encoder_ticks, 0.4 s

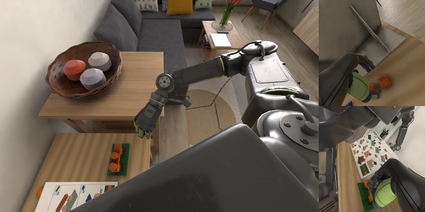R joints 75 50 -103 117 129 -49 -79, 254 -61 928, -21 26 -94, -48 82 32, 0, tips 21 44 80, 17 48 125, 6 43 74, -10 40 67, -22 39 60. L joints 47 99 -111 95 127 -57 -156, 69 496 784, -1 1 -100, 54 84 0, 52, tips 15 -13 124, 24 -81 125, 6 -80 125, -10 -40 66, -21 -39 59. Torso joints 470. Base. Head -26 58. Camera 83 -28 1424, 48 -23 -85, -44 -90 0
2903,2613,878,3384,3512,1490,1146,0,21,44,80,17,48,125,6,43,74,-10,40,67,-22,39,60,2578,3171,784,3125,3490,1403,272,52,15,-13,124,24,-81,125,6,-80,125,-10,-40,66,-21,-39,59,470,0,0,2048,1753,2706

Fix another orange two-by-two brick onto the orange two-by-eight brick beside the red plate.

2903,2614,878,3384,3513,1490,1145,0,21,44,81,17,47,125,6,43,74,-10,40,66,-22,39,60,2562,3119,747,3071,3537,1441,224,52,15,-13,124,24,-81,125,6,-80,125,-10,-40,66,-22,-39,59,470,0,0,2048,1754,2706
